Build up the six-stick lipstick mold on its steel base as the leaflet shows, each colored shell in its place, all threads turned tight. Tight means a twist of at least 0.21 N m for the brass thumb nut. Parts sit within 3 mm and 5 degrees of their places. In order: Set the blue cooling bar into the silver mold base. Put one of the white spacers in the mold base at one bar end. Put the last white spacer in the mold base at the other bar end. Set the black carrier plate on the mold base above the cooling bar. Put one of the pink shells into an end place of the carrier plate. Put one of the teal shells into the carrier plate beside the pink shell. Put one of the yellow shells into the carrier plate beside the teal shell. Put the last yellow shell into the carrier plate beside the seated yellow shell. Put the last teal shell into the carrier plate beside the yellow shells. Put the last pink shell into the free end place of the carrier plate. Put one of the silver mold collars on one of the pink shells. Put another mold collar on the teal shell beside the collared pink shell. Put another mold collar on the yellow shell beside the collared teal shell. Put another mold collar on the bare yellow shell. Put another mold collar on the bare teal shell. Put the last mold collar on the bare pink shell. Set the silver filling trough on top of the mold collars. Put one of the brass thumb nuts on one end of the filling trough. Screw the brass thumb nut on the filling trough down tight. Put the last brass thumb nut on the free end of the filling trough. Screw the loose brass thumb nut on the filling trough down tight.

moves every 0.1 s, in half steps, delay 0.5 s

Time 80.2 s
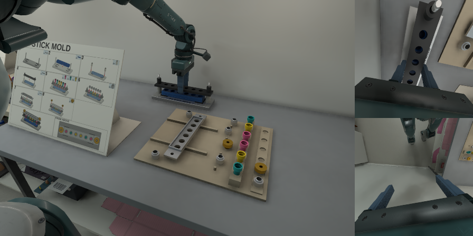C532 R511487221500600500509500600110e478449156 L504597448498600500460499409039e465501399

L500490500500492500500
L503478496500490500500
L516472475
L532476449
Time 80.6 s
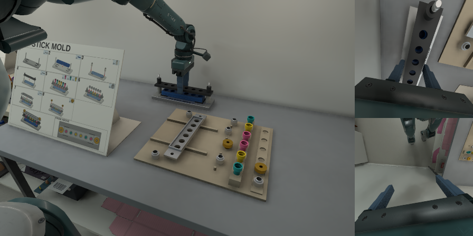C532 R511487221500600500509500600110e478449156 L504597448498600500460499409047e465501399

L545484427
L551490417
L553496411
L553496411
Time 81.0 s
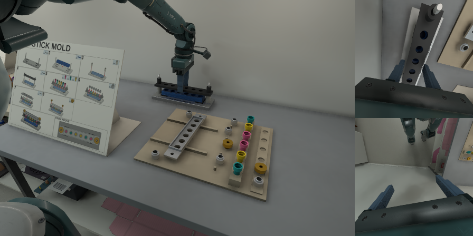C532 R511487221500600500509500600110e478449156 L504594448498600500463499407047e464499399

L554498408499500498500
L555500408
L554500410
L554500408
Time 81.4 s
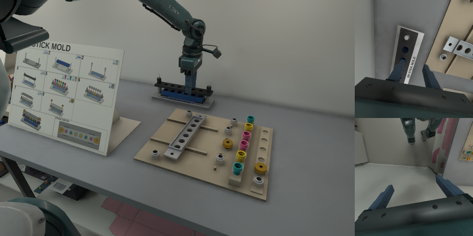C532 R511487221500600500509500600110e478449156 L512591434498600500463499407047e461493399

L554500408
L554502410
L552502414
L551502417499502498500
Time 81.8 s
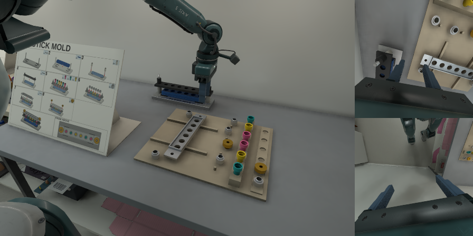C532 R511487221500600500509500600110e478449156 L524590413499600500463500407047e463495399

L546502424
L539504432
L533506447
L525508457
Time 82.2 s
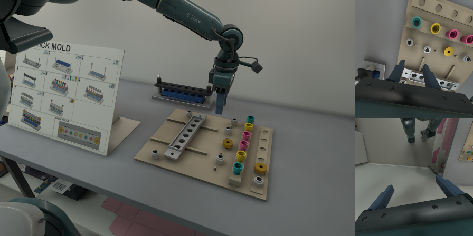C532 R511487221500600500509500600110e478449156 L534590396499600500463499407047e467500398

L518508470
L510508481e515506494
L506506490
hold
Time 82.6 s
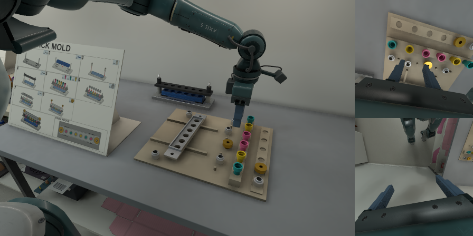C532 R511487221500600500509500600110e478449156 L543590380500600499462499407047e474508396

hold
hold
hold
L498490501500500500486
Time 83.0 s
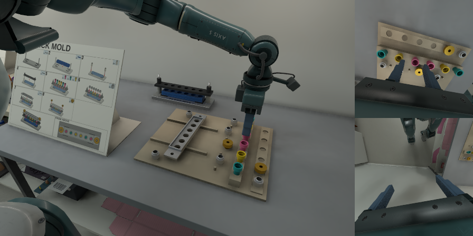C532 R511487221500600500509500600110e478450156 L547592373499600499462499407047e478512394

L498482501500502500500
L498484501500504500500
L500496500499506498500
L500506500499506498500
